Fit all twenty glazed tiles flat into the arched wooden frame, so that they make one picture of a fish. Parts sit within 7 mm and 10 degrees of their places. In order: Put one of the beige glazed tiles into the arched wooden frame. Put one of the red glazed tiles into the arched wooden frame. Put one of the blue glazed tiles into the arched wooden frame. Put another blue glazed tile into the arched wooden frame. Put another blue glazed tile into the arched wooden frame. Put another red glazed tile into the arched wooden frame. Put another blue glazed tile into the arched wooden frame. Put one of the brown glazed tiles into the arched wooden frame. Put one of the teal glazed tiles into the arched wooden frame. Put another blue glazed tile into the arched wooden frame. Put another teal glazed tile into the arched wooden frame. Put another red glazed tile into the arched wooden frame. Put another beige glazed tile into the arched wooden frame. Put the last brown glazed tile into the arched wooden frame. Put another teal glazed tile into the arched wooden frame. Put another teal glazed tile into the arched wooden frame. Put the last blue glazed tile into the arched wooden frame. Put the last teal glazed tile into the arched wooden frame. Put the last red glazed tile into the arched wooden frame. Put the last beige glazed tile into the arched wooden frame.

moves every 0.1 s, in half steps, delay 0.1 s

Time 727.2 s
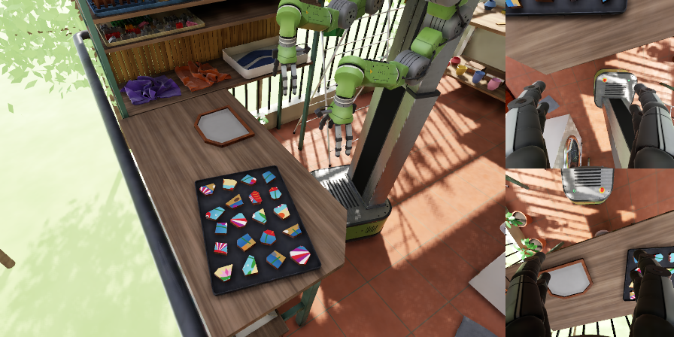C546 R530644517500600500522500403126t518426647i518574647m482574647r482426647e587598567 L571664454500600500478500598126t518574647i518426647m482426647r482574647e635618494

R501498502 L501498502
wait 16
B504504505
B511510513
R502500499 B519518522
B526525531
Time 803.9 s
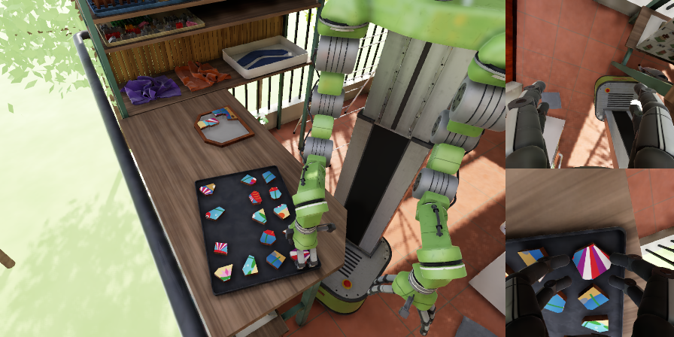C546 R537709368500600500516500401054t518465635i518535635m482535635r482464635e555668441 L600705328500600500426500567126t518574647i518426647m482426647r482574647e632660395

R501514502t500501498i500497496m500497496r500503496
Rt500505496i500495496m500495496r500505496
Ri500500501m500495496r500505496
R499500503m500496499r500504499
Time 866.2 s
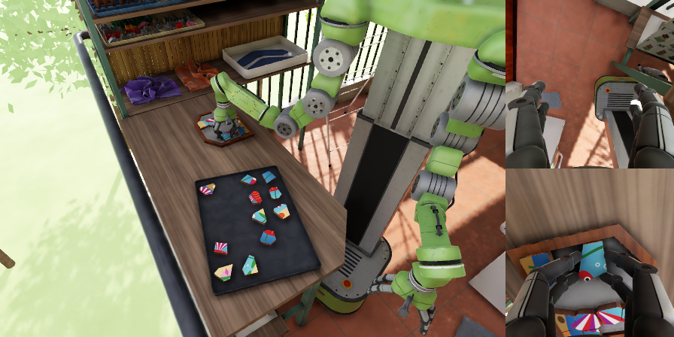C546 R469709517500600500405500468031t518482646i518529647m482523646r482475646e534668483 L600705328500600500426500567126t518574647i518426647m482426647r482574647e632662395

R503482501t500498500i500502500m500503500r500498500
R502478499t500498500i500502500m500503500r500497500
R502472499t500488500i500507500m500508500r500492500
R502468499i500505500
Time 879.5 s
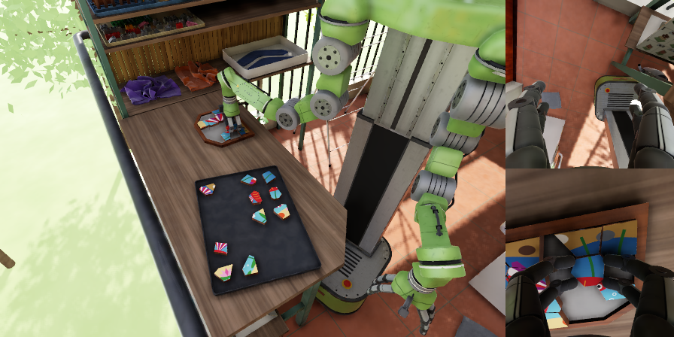C546 R474709529500600500537500407037t518473630i518526631m482526631r482474631e537660486 L600705328500600500426500567126t518574647i518426647m482426647r482574647e632662395

R502480481498496501500i500503500m500504500r500497500
R498482452498488501500
R496484421500482500500
R493490389500476500500
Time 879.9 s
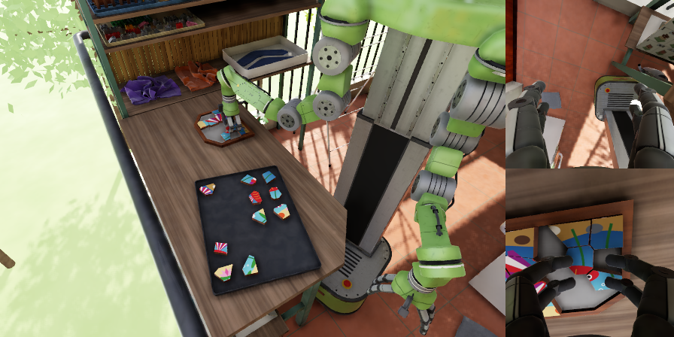C546 R474706520500600500543500410042t518471630i518529631m482530631r482471631e539660482 L600705328500600500426500567126t518574647i518426647m482426647r482574647e632662395

R491494372500470500500
R491498363500468500500
R491498363500468500500
R493500362497468499500
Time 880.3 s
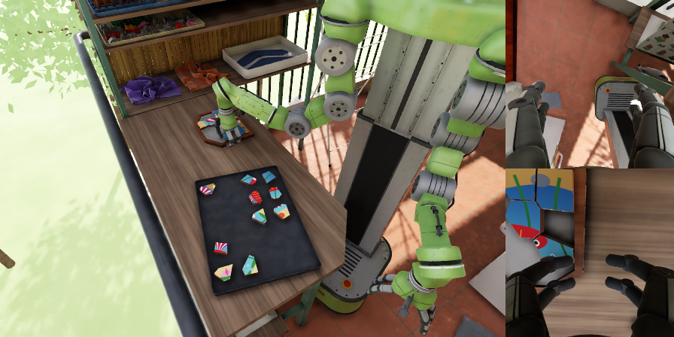C546 R472705493500600501561501421042t518471630i518529631m482530631r482471631e544662473 L600705328500600500426500567126t518574647i518426647m482426647r482574647e632662395

R495500361497468499500
R499500361497468499500
R504500361498468501500
R506498362498466501500
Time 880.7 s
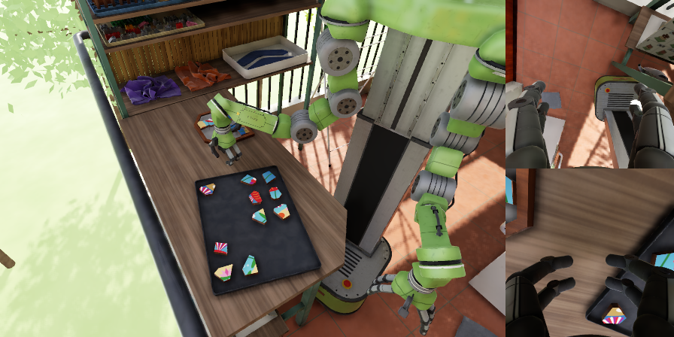C546 R472705465500600501578501437042t518471630i518529631m482530631r482471631e546662467 L600705328500600500426500567126t518574647i518426647m482426647r482574647e632662395

R510498360497466499500
R514498360497468499500
R520500362496468500500
R523500365496468500500
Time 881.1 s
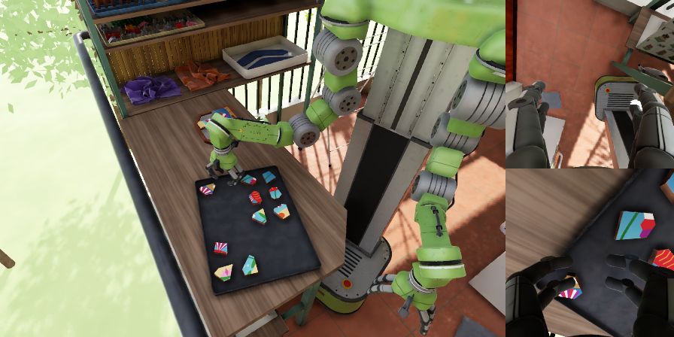C546 R475705436500600501590501456042t518471630i518529631m482530631r482471631e545662462 L600705328500600500426500567126t518574647i518426647m482426647r482574647e632662395

R528498365497468499500
R530498364498468501500
R534498364498468501500
R537498365497468499500
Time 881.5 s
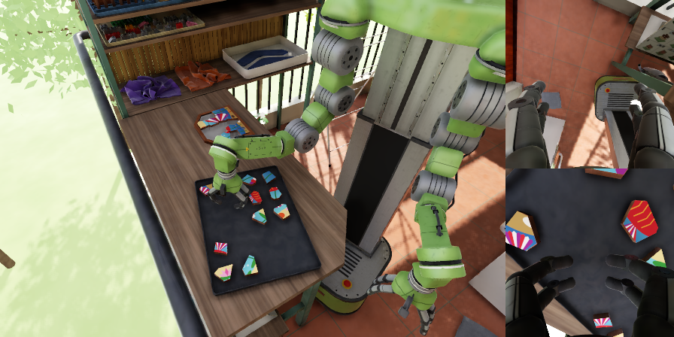C546 R481705409499600501598501478042t518471630i518529631m482530631r482471631e541661453 L600705328500600500426500567126t518574647i518426647m482426647r482574647e632662395

R538498366497468499500
R540498367497468499500
R540498372498468501500
R540500379498470501500
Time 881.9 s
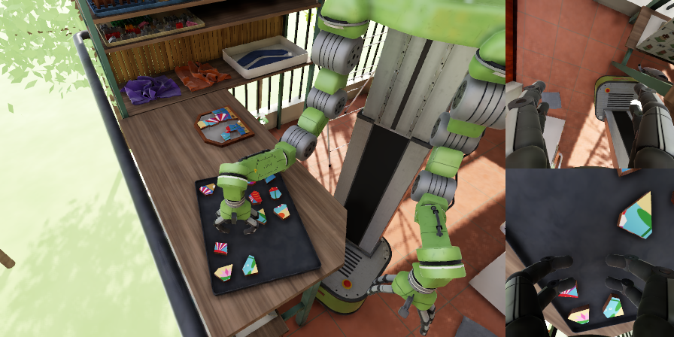C546 R488705385500600501600500497042t518471630i518529631m482530631r482471631e539659443 L600705328500600500426500567126t518574647i518426647m482426647r482574647e632662395

R535502388497472499500
R530504404497476499500
R524504423497482499500
R518506446497486499500
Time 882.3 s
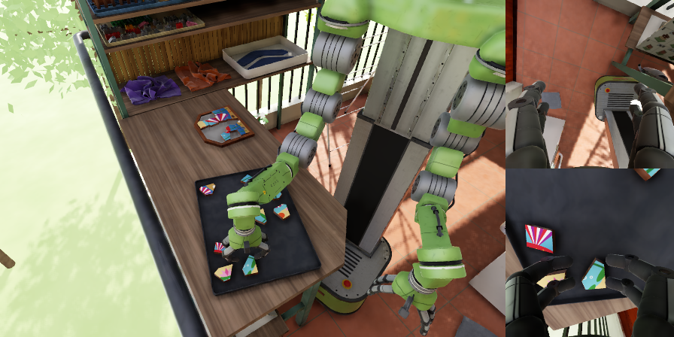C546 R496707362500600501598500517042t518471630i518529631m482530631r482471631e537654426 L600705327500600500426500567126t518574647i518426647m482426647r482574647e632662395

R511506463496490502500
R506506481
R503504492
hold
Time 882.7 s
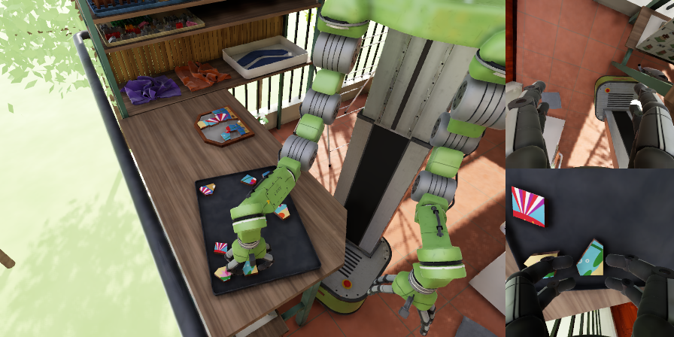C546 R498708356499600500598501522042t518471630i518529631m482530631r482471631e537652423 L600705328500600500426500567126t518574647i518426647m482426647r482574647e632662395

R501498502499500498500
hold
R501498502500500500500
hold
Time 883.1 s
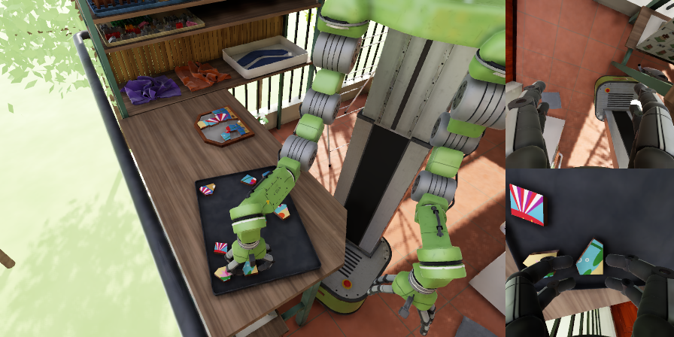C546 R498708356500600500598500522042t518471630i518529631m482530631r482471631e536652423 L600705328500600500426500567126t518574647i518426647m482426647r482574647e632662395

hold
hold
R501504502
R503510501
R503516501499498498500
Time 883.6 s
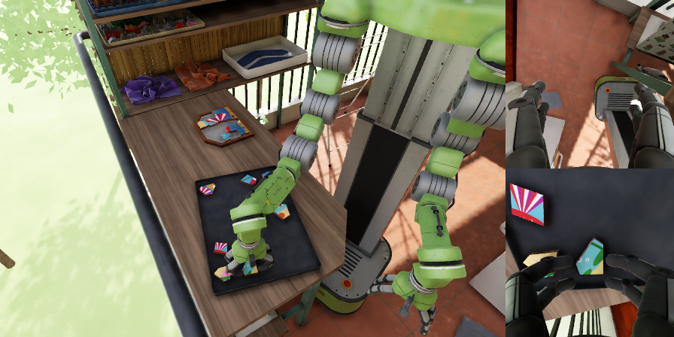C546 R498708356500600500598500522042t518471630i518529631m482530631r482471631e536652423 L600705328500600500426500567126t518574647i518426647m482426647r482574647e632662395

R503516501
R501514502
R501510502t500505501i500497500m500497500r500503500
R501504502t500507501i500495500m500495500r500506500
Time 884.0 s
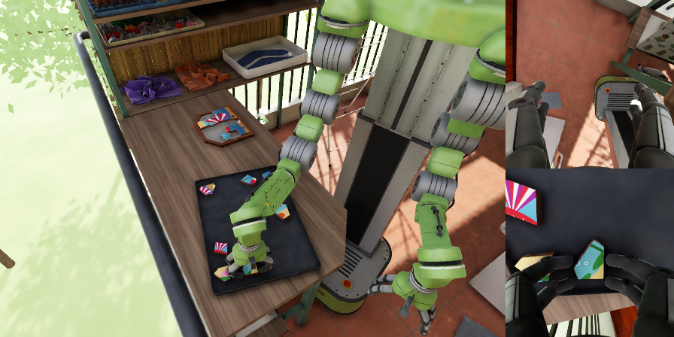C546 R498712356500600500597500523042t518471630i518529631m482530631r482471631e536653423 L600705328500600500426500567126t518574647i518426647m482426647r482574647e632662395

Rt500506500i500495500m500495500
Ri500495500m500495500r500506500
Ri500498500m500499500r500501500
Rt500501500i500500499r500500499
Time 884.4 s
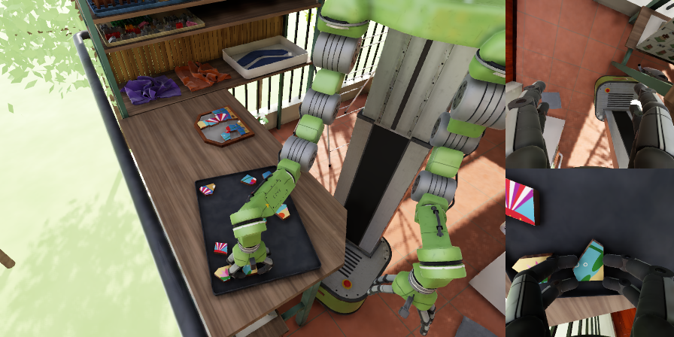C546 R498712356500600500597500523031t518478631i518524631m482526631r482475632e536653423 L600705328500600500426500567126t518574647i518426647m482426647r482574647e632662395

Rt500498499i500496498m500496498r500505497
Rt500500498i500493497m500493497r500508496
Rr500508497
Rm500493498
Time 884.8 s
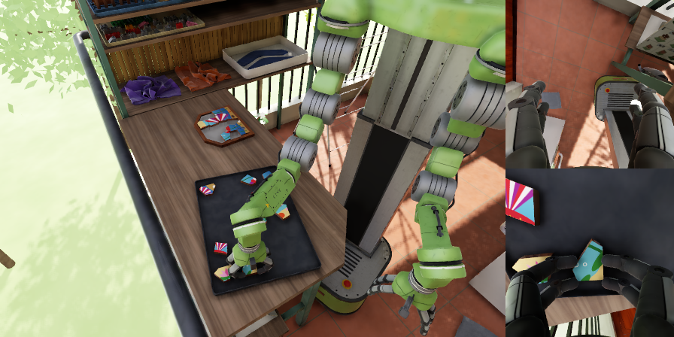C546 R498712356500600500597500523030t518477629i518523630m482525630r482475631e536653423 L600705328500600500426500567126t518574647i518426647m482426647r482574647e632662395

R501498502t500502500i500493498r500509497
R501490502t500502499i500492497m500492497r500510496
R500480504t500503499m500491497r500511496
R498470510500504500500i500491496m500490496r500513495
R497468520500508500500t500504498i500490496
R488470547500518500500t500505498m500489496r500514494
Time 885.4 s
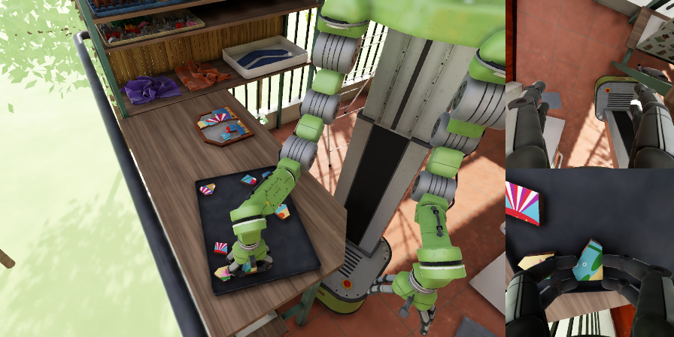C546 R498708357500600500598500521030t518477630i518523630m482524630r482474631e537653424 L600705328500600500426500567126t518574647i518426647m482426647r482574647e632662395

R482478579500530500500i500489495m500488495r500515493
R474486607500544500500t500506497i500488494m500487494r500516492
R469492625502552499500
R466498636502554499500
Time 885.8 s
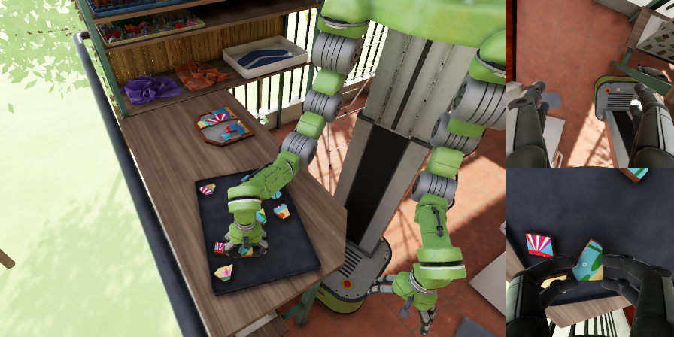C546 R493704374500600499600500497030t518477630i518523630m482524630r482474631e539658437 L600705328500600500426500567126t518574647i518426647m482426647r482574647e632662395

R466500636502556499500r500516493
R466502636502556499500
R466500636502556499500
R468502635502556499500
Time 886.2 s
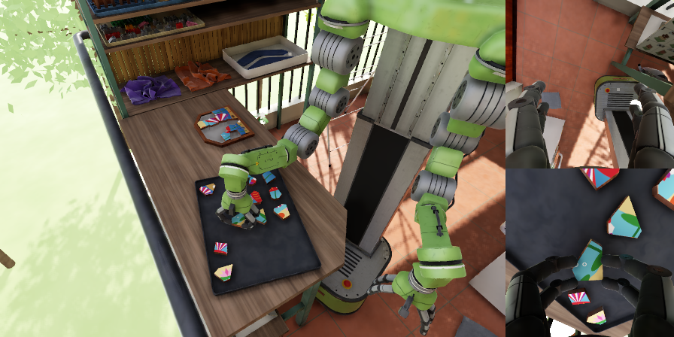C546 R486704401500600498592499460030t518477630i518523630m482524630r482474631e543662452 L600705328500600500426500567126t518574647i518426647m482426647r482574647e632662395

R468500635504556500500
R466500636504556500500
R466500636502556499500
R467502638502556499500
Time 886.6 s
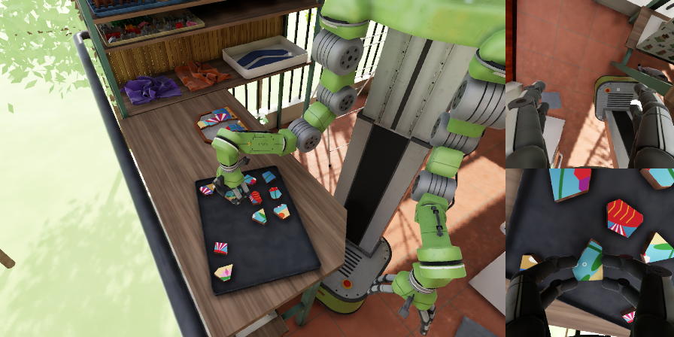C546 R480704424500600499573499431030t518477630i518523630m482524630r482475631e545664459 L600705328500600500426500567126t518574647i518426647m482426647r482574647e632662395

R467502638503556501500
R466500636503556501500
R466500636502556499500
R467500638502556499500
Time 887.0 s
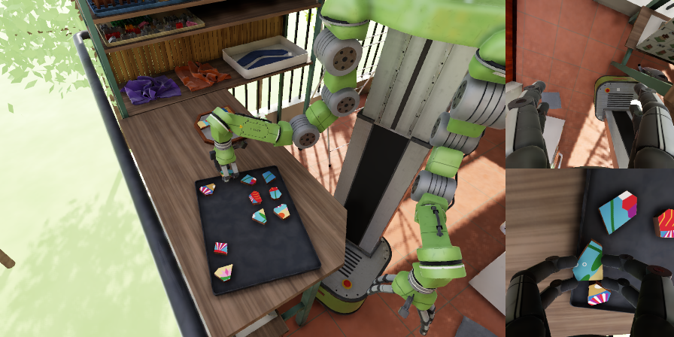C546 R472704455500600499537499407030t518477630i518523630m482524630r482475631e544664466 L600705328500600500426500567126t518574647i518426647m482426647r482574647e632662395

R467500638503556501500
R468500635503554501500
R469500633503554501500
R470500627502552499500
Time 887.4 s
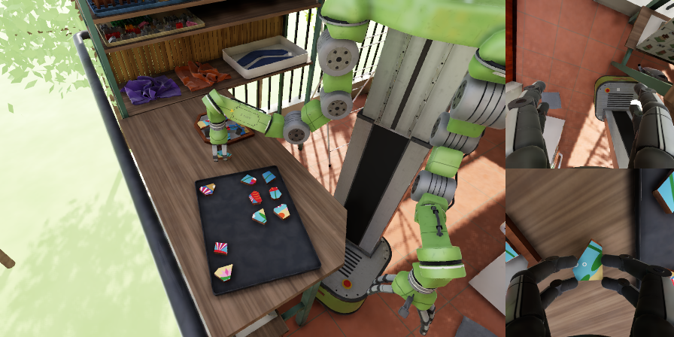C546 R465705482500600499499499400030t518477630i518523630m482524630r482475631e537663473 L600705328500600500426500567126t518574647i518426647m482426647r482574647e632662395

R472502617502548499500
R476504599503540501500
R483508581503532501500
R489508557503524501500
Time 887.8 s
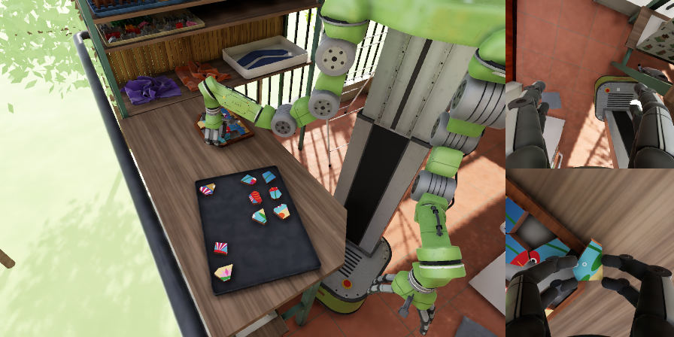C546 R459705502501600499471499404030t518477630i518523630m482524630r482475631e530662479 L600705328500600500426500567126t518574647i518426647m482426647r482574647e632662395

R493508539503516501500
R497506521501508502500
R499502512501504502500t500503499i500492497m500491497r500512495
R502500504
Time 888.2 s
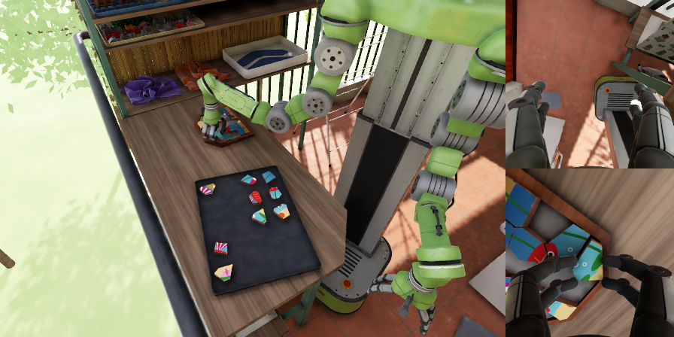C546 R457708511500600499459500409030t518477630i518523630m482524630r482475631e527661483 L600705328500600500426500567126t518574647i518426647m482426647r482574647e632662395

hold
hold
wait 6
R504498500500502500500
R504498500500506500500
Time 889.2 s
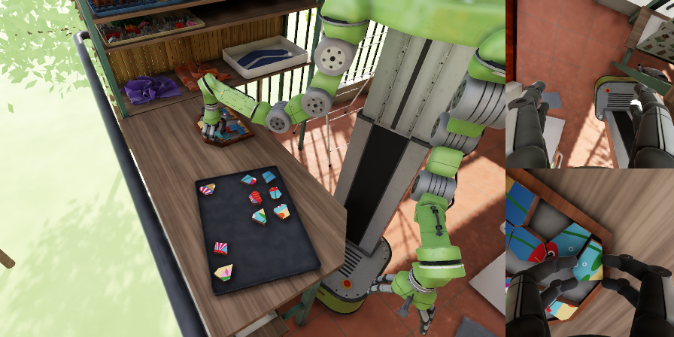C546 R457708511500600500458500409030t518477630i518523630m482524631r482475631e527661483 L600705328500600500426500567126t518574647i518426647m482426647r482574647e632662395

R505500502
R503502501
R503506501
R502508499
